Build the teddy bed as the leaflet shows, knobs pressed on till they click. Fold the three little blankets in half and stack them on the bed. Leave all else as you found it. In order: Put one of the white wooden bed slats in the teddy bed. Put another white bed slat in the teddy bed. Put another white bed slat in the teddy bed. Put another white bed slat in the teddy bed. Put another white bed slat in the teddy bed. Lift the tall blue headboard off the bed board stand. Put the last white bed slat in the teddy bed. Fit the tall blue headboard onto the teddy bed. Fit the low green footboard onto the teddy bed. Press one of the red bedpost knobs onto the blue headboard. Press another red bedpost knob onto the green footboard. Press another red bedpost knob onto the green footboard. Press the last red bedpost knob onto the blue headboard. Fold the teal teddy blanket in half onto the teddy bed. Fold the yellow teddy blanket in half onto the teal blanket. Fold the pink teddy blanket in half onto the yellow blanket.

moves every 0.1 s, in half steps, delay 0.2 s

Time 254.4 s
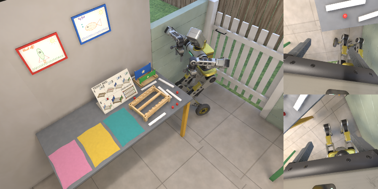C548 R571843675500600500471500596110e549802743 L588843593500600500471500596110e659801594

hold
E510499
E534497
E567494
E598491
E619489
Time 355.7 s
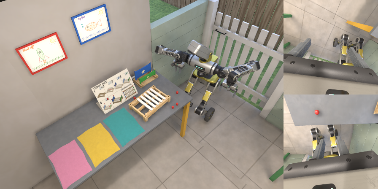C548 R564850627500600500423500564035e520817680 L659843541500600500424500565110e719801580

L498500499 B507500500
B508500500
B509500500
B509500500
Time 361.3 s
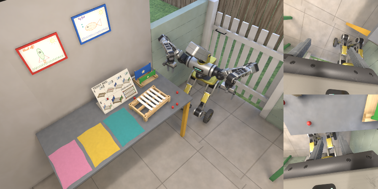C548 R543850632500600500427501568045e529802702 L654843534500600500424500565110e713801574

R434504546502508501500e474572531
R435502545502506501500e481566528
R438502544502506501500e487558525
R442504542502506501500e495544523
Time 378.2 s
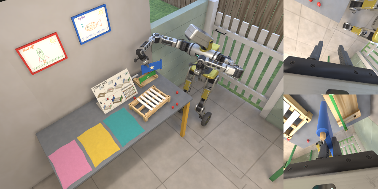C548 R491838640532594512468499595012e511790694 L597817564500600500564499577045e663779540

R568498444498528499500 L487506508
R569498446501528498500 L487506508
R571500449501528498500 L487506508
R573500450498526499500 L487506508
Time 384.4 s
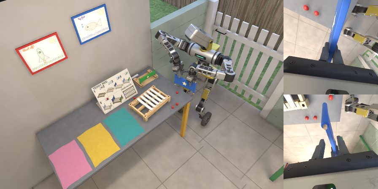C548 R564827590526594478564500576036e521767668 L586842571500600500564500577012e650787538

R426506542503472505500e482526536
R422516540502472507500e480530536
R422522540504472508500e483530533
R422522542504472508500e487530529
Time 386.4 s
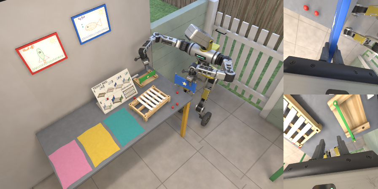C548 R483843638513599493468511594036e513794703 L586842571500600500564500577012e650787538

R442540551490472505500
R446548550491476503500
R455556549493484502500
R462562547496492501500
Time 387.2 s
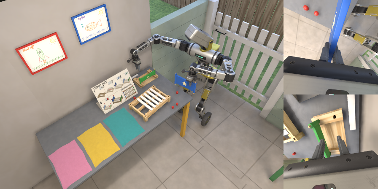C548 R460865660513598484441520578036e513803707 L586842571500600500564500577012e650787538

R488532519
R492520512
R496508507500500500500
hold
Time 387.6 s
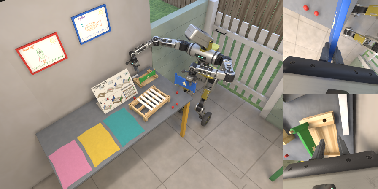C548 R455876666514598483439522576036e512806704 L586842571500600500564500577012e650787538

hold
R499502504
hold
hold
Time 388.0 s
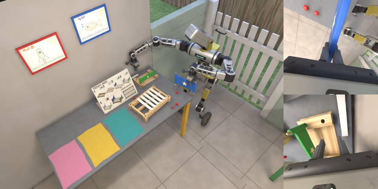C548 R455877667513598485439520577036e512806704 L586842571500600500564500577012e650787538

R499502504500498500500
R499502504502498501500
R499502504507500504500 L499498502
R499504504512500508500
R499504504517500514500
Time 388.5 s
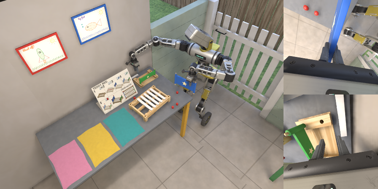C548 R454877667511598486438518577036e512806704 L586842571500600500564500577012e650787538

R498506506522500517500
R496506505522500517500
R496504505522500517500
R497502503520500517500
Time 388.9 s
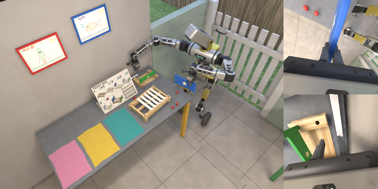C548 R454878668501600499437501578036e513805706 L586842572500600500564500577012e650787538

R497502503515500513500
R497502501510500507500
R497502501507500504500
hold
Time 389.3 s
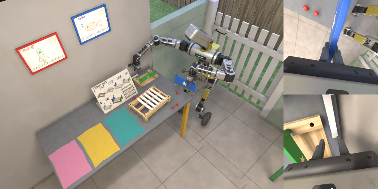C548 R453879669489598514438482577036e513805706 L586842571500600500564500577012e650787538

hold
hold
R499508502
R496518505
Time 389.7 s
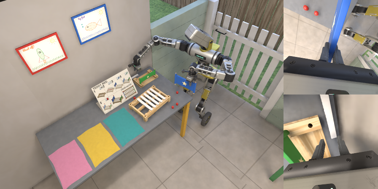C548 R453879669487598517439479576036e512805705 L586842572500600500564500577012e650787538

R492530506
R489540507
R489544509
R489540507
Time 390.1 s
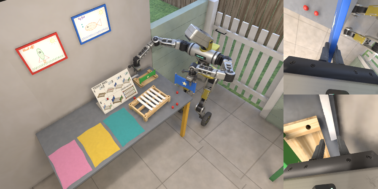C548 R451884670487598517439479576036e512806704 L586842572500600500564500577012e650787538

R492532506
R494524505
R497520503
R497518503
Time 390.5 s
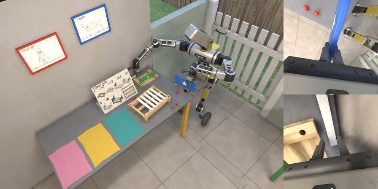C548 R449893672487598517439479576036e511809700 L586842571500600500564500577012e650787538

R497516503
R497516501
R497518501
R497518503
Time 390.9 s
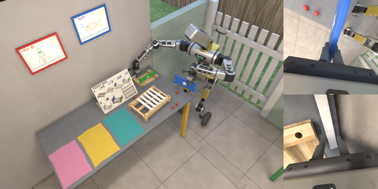C548 R449897673487598517439479576036e510811699 L586842571500600500564500577012e650787538

R497516503
R499512502
R499508502500498500500
hold
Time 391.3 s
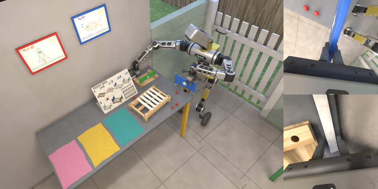C548 R448900673487598517439479576036e510813697 L586842572500600500564500577012e650787538

hold
R499504502500500500500
R500504500499500497500
R500506500497500497500
R501506498497500497500
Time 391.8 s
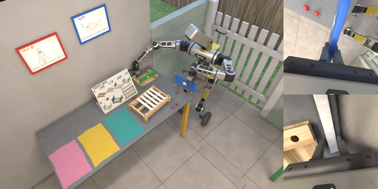C548 R448901673487598516438480576036e510813697 L586842571500600500564500577012e650787538

R503504499497500497500
R503504497497500497500
R503504497497500497500
hold
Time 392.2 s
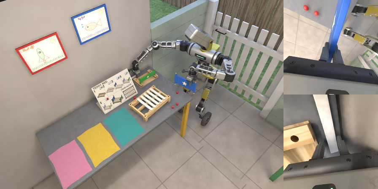C548 R448901673489599513438483576035e510813697 L586842572500600500564500577012e650787538

hold
R503504497501500498493
hold
R501502498500500500493
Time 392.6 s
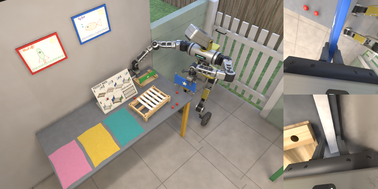C548 R448901673490599512438485577035e510814697 L586842572500600500564500577012e650787538

hold
hold
hold
R500504500500500500493
R500504500500500500504
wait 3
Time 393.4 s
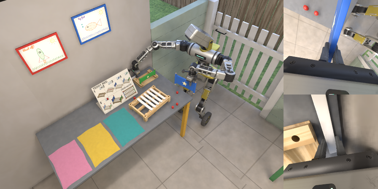C548 R448901672491599512438485577026e510814696 L586842572500600500564500577012e650787538

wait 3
R500496500
R503490499
R503484499
R501480498
R501480498
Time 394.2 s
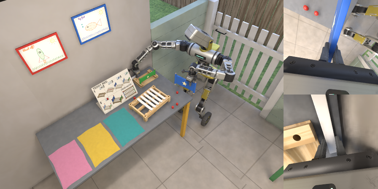C548 R449900672491599512438485577026e510813697 L586842572500600500564500577012e650787538

R503480497
R503472497
R504466495
R504470495
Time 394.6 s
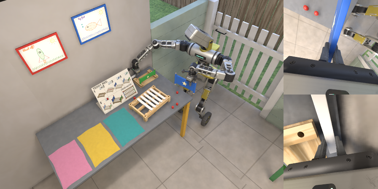C548 R449895672491599512438485577026e510811699 L586842571500600500564500577012e650787538

R503478497
R501488498
hold
hold
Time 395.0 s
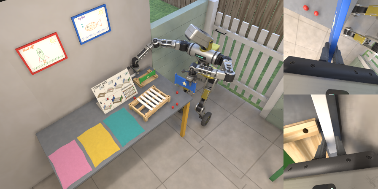C548 R450889671491599512438485577026e511809702 L586842572500600500564500577012e650787538

hold
R503494497
R509486492
R514476490
R517468485
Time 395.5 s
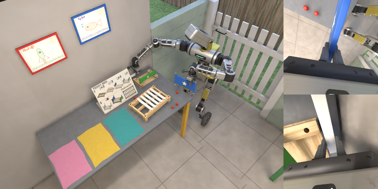C548 R450888670491599512438485577026e511809702 L586842572500600500564500577012e650787538

R523460480
R529450476e508480515
R534442471
R540438466
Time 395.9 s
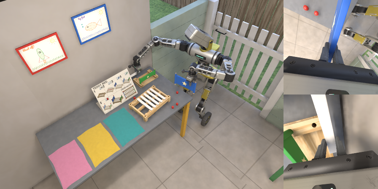C548 R455880667491599512438485577026e512807705 L586842571500600500564500577012e650787538

R548444467
R558452468
R568464471
R574474473
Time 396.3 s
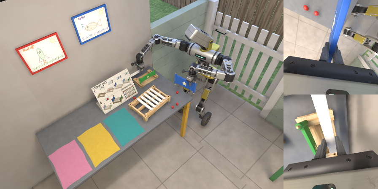C548 R465867659490599512438485577026e514804709 L586842571500600500564500577012e650787538

R576480472
R577482470
R576482465499496497500
R575482463499494497500e497488491
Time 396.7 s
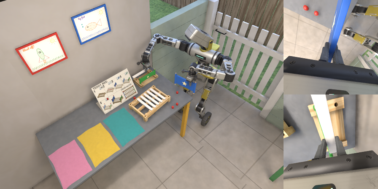C548 R481861653490599512438484577026e515804712 L586842572500600500564500577012e650787538

R573482460501492498500e493484483
R571482460500490500500e491484476
R572482458500490500500e489484474
R570480457498490499500e490476465
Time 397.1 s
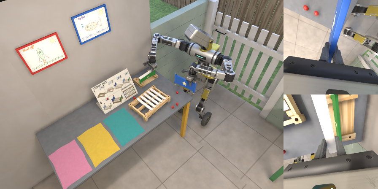C548 R498857645490599511434485573026e515801710 L586842572500600500564500577012e650787538

R570482459499492497500e489478461
R567482460501492498500e489478457
R562484463500492500500e491476455
R555484467498492499500
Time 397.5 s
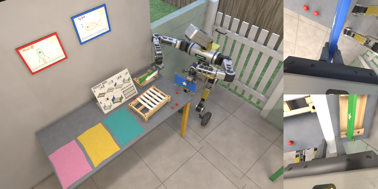C548 R513853636489599510429485569026e512797703 L586842572500600500564500577012e650787538

R544486474499494497500
R534490479501496498500
R524494484500496500500
R516496490
